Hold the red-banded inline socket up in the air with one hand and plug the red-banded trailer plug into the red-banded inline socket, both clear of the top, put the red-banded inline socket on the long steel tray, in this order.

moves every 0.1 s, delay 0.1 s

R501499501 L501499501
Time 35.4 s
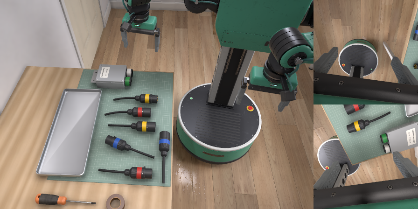C553 R487661438500600500403500522110e457605526 L578651363500600499402500522110e669608378

hold
R500500501500501500500
R497501501499503499500
R494501501498505498500
R491503500498507498500e495515503
R490505499499509498500e493519501
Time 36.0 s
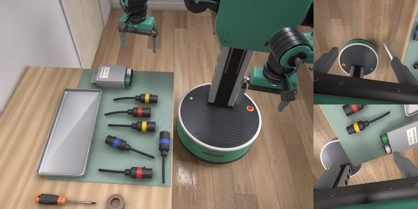C553 R485662438503600498404503529110e456609528 L578651363500600499403500522110e669608378

R489507498499510497500e492523503
R488509497498511496500e493526502
R487511496498512495500e492530501
R488513494499512495500e491533496
R490515491499512495500e491535491
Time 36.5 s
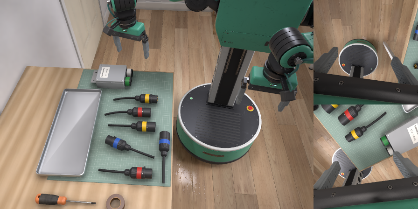C553 R478667435510599494413511547110e452623529 L578651363500600499403500522110e669608378

R492517488500512495500e490539488
R495518485500512495500e490540483
R498518482501511496500e492537477
R501518478502509496500e493534472
R504517475502509497500e493531467
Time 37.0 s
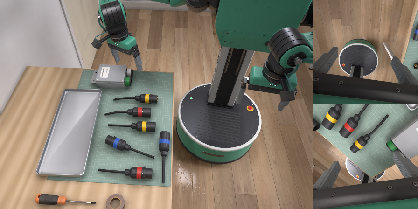C553 R475677426517598493425518564110e448641520 L578651363500600499403500522110e669608378

R507515473502508498500e495526464
R509512472503507500500e496520462
R510509471503506502500e498516459
R511506471503505503500e499511461
R512505472503505503500e501505460
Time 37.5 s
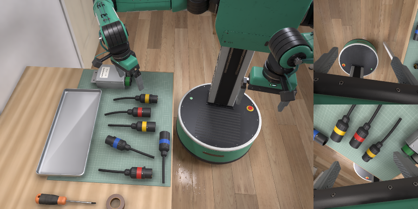C553 R479683411516599496433514573110e447651501 L578651363500600499403500522110e669608378

R512502474503504504500e502500462
R511499475502504506500e503498464
R510497478501504506500e504495467
R509496481501503506500e504493471
R507495484501503506500e504492475
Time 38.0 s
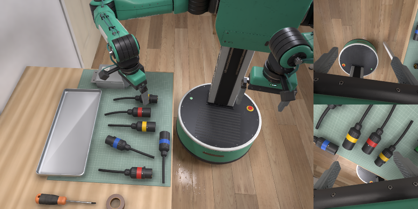C553 R484684399508600499438506578110e448650487 L578651363500600499403500522110e669608378

R506495487501502505500e504492478
R505496490500502504500e504494482
R504497493500502503500e503495487
R503497496500501502500
hold
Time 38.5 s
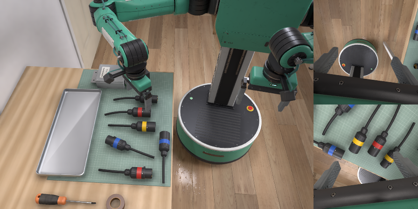C553 R486682393500600500440500580110e449645477 L578651363500600499403500522110e669608379

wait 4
R502498501
R502497502
hold
hold
hold
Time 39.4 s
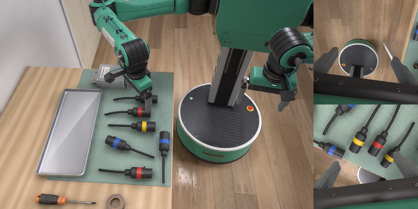C553 R487682393500600500440500580110e449645477 L578651363500600499403500522110e669608379

R501503488500503500460
R501507475500508500460
R501511461500513500460
R500514452500516500480
R500516448500518500500
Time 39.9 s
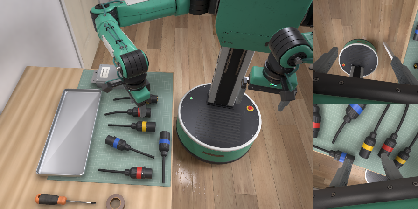C553 R486686378501600501454500589060e453648465 L578651363500600499403500522110e669608379

R500516447499519501500 L502499501
R501515448499519501500e524502455
R501515447499518500500
R500516447499518500500
R500520450499518500500
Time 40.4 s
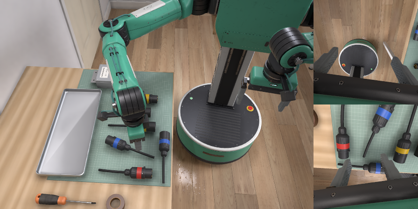C553 R486695351501600501486500599060e466650442 L578651363500600499403500522110e669608379

R500523460499516501500
R500525472499513501500
R501522486499509501500
R501517496
R501509501
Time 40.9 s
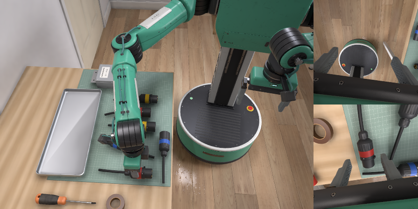C553 R486706338501600500505500600060e475654432 L578651363500600499403500522110e669608379

hold
R501499501500501500500
hold
hold
R503509502
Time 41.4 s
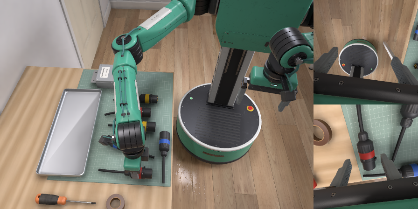C553 R486708338501600500506500600060e475655432 L578651363500600500403500522110e669608379

R505521502
R504530502e505512498
R503531501e505511499
R502526501
R502518501
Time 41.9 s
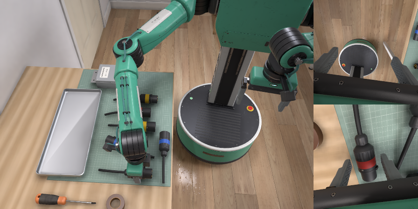C553 R487722338501600500506500600060e476661432 L578651363500600500403500522110e669608379

R501508501
hold
hold
R501498501499500500460
R501498500500500500460
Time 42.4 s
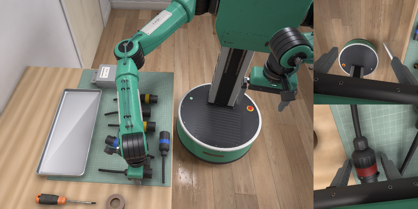C553 R487724338501600500506500600052e476662432 L578651363500600499403500522110e669608379

R501498501500500500460
R502498501500500500490
R501498501500500501490
R501498501500500501490
hold
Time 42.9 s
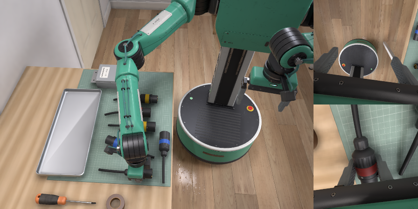C553 R487724338501600500506500600040e477662432 L578651363500600500403500522110e669608379

hold
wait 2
R501486501 L494501502501500503460
R501472501499499500500 L486502502501501506460
R502459504498496500500 L479504503502501509460
R504455509496492500500 L475504504503501511477
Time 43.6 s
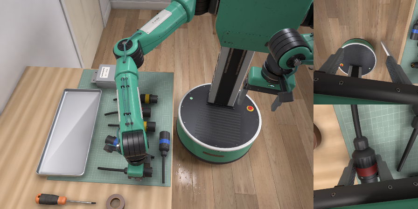C553 R487717338501600499505501600040e475658433 L574652363495600501403495523070e668611378

R505460512493487500500 L473504504504501512500
R506470515492484499500e481490521 L473504503504502513500
R507477517492482498500 L473504503504502513500
R508479518491482498500 L474504503504501513500e493515496
R509481520491482498500 L474504503504501513500
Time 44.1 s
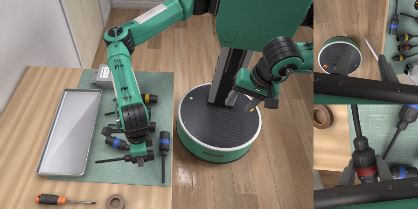C553 R490700345504599487479514597040e464654445 L559654365474596508407473524053e664619375

R509481521491482497500 L474503503504502512500
R510482521492482496500 L474503504504502512500
R510483522492482496500 L473503504504501513500
R511484523492482495500 L474504503505501513500
R511484523492482495500 L474503503505501512500
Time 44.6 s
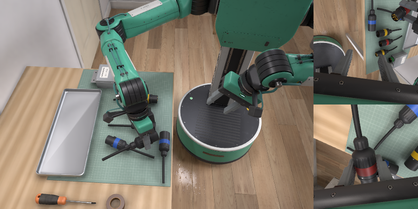C553 R494692356516595474451530582040e456654460 L545657366454587516416451524053e660628374

R511483523493482494500 L474503504504502512500e488519499
R511483523493482494500 L474502504504501512500
R511483524494482493500 L475503503505501513500
R511483524494482493500e493499521 L475502504505501513500
R511483524494482492500e494498519 L475503504505502512500
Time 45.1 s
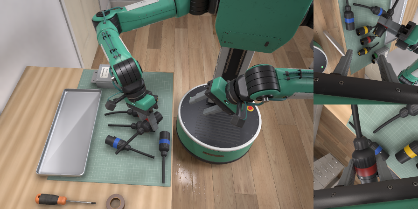C553 R499685367533590471434544561040e452654470 L532658367439575524427435521053e655637373

R512483525495482492500 L475502504505502512500
R511483526496483492500 L475503504505501512500
R511484525496483492500 L476503504505501512500
R510485523497484492500 L478504506504501511500
R509487520498486493500 L481505506504501509500
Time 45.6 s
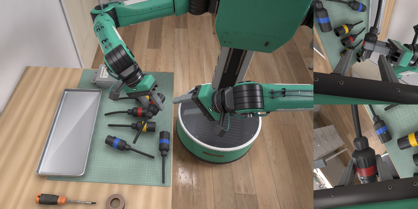C553 R504676380555580478426560531040e449654481 L517661369425557534445418516053e646652375

R508489516498490495500 L486504506503500506500
R506491512499493497500 L491503504501500503500
R503494508 L497501503
L500500502500500501500
hold
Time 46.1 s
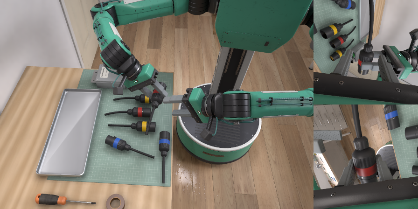C553 R507672387563576484427565520040e449654483 L511663371421550536451414514053e642656377

R502499500
hold
hold
L502498501
L503497502e500495499
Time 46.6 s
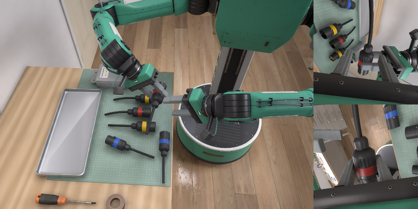C553 R507672387563576485427565520040e449654483 L511663371421550536452413513053e643656377

Le501497500
hold
hold
hold
L490503505
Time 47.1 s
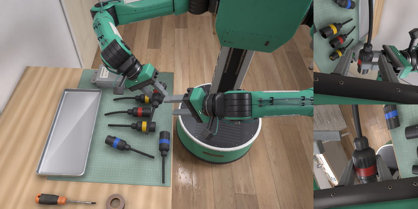C553 R507672387563576485427565520040e449653483 L511663371421549536452413513053e643655376

L480507509
L472512513
L472514513
L478512511500500500500
L486508508
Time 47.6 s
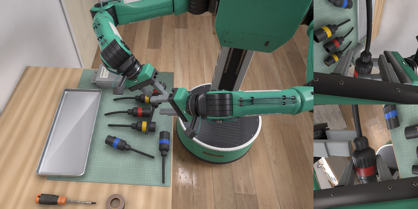C553 R507672387563576485427565520040e449653483 L498669376421550536452414513053e631658381

L494503505
hold
hold
L502499501500500500460
L501499501500500500460
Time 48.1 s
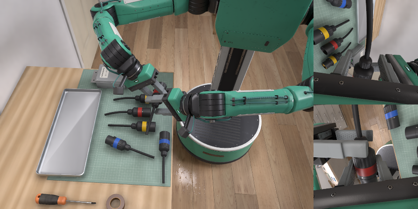C553 R507672387563576485426565520040e449653483 L497670377421550536452414513048e630658381

L501499501500500500460
L501498501500500500474
hold
hold
R501499501499500500520 L502499501
hold
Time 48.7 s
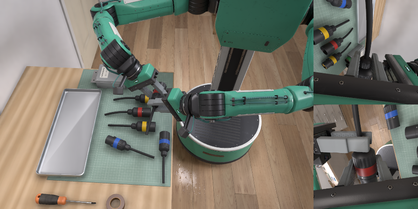C553 R507672387563576484427565520054e449653483 L497670377421550536451414513023e629658381

R501499501500500500500
hold
R497494502
R490484504
R480475507501502501500
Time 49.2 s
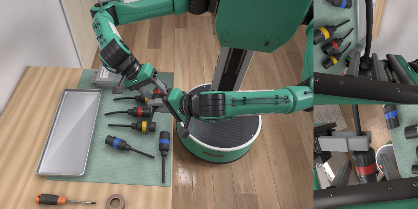C553 R505670387563576484427565520060e448653484 L497670377421550536451414513023e629658381

R472471510503505502500
R469478511505509504500
R472493512508513506500
R476506512510515506500
R478513512511516505500
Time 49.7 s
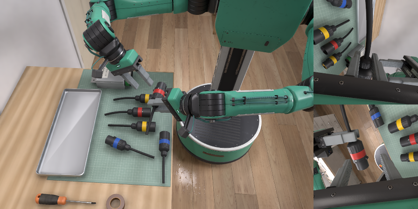C553 R490663392554582482428556540060e447648490 L497670377421550536451414513023e629658381

R481517512511516504500
R483519512511516504500
R485520512511516503500
R485520512511515503500
R486521512511516502500
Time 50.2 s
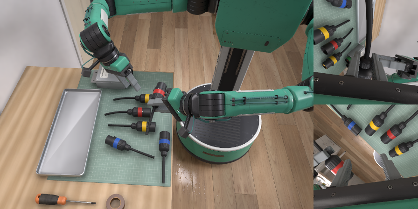C553 R480673398545588485440542569060e447648497 L497670377421550536451414513023e629658381

R487521511512516501500
R488522511512516500500
R489522511511515499500
R490523511511515499500
R491523511511516498500
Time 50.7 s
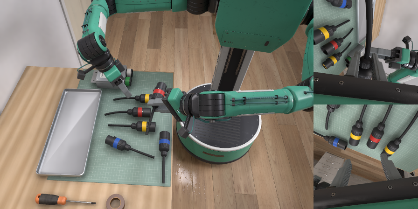C553 R473685403542590492463525590060e446648501 L497670377421550536451414513023e629658381

R494524509511516497500
R497524508511516496500
R501525507511516496500
R505525505510516495500
R510524503509514495500
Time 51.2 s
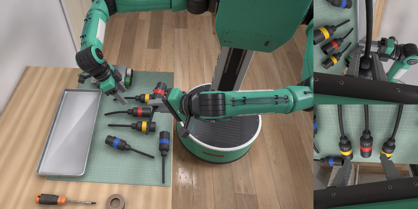C553 R472698407546589496490510599060e447650503 L497670377421550536451414513023e629658381

R514524501507512495500
R515522499505509497500e500503496
R513517499 Le498497500
R509510500
hold
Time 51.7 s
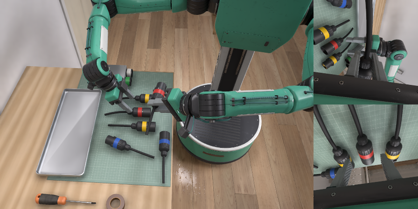C553 R478709407550586497505500600060e447652502 L497670377421550536451414513023e630657381

R502500501
hold
hold
R508507500500500499500
R515516499
R519524498
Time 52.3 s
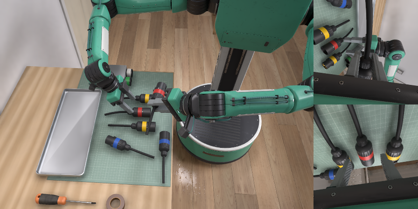C553 R480712407551586497505500600060e447653501 L497670377421550536451414513023e630657381

R518526498
R515522500
R511514501
R505506501
hold
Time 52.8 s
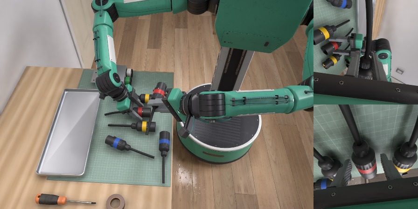C553 R487723406552586497505500600060e447656499 L497670377421550536451414513023e630657381

hold
R501499501500500500460
R501499501500500500460
R501499501500500500460
R501499501500500500490
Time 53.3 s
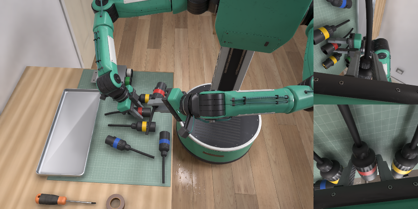C553 R487723406552586497505500600040e447656499 L497670377421550536451414513023e630657381

R501499501500500500490
R501499500500500501490
hold
hold
R501499501
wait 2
R501489501 L501500497500496500500
R501477501 L500502493500491500500
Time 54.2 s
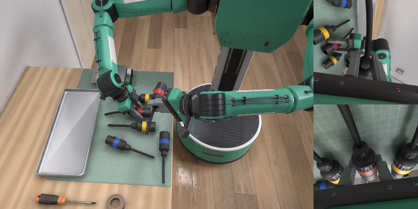C553 R487723406551586497505500600040e447656499 L497670377421550536451414513023e630657381

R501464499 L499503489499486500500
R500458498500502500500 L499504487499482500500
R498460493499508500500 L499505486500480499500
R495466489499513500500 L500505485500480499500
R492471485499515500500 L499505485500480499500e502474498
